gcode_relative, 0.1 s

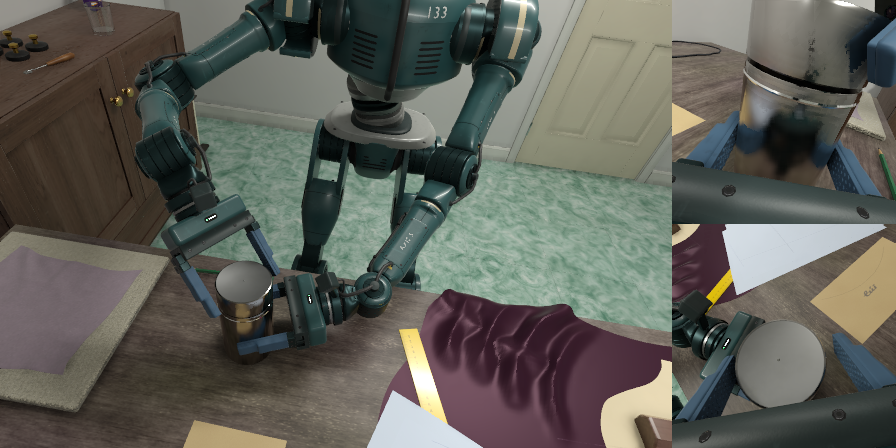R 615 -171 150, 40 59 -70, 83 -56 0, 95. L 614 -176 62, 37 -92 -10, -93 -37 0, 79. Camera 977 -31 613, -75 -4 -66, -13 99 9

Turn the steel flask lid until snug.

T1 G91 G1 X-1.4 Y0.5 Z-0.5 A0.4 B-0.1 C7.7 S95.4
T2 G91 G1 X0.0 Y0.0 Z0.0 A0.0 B0.0 C0.0 S68.9
